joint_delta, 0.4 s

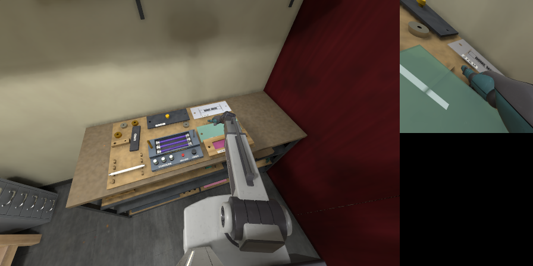R joints 8 75 101 21 -44 -33, 703 -32 831, -3 2 -100, 97 25 -3, 0, tips 65 96 80, 22 64 103, 5 64 107, -12 61 104, -33 87 105. Torso joints 686. Base. Camera 29 164 1658, 60 -6 -80, -9 -100 0

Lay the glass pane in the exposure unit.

R527515511561410508500t500500500i500498499m500500501r500498499
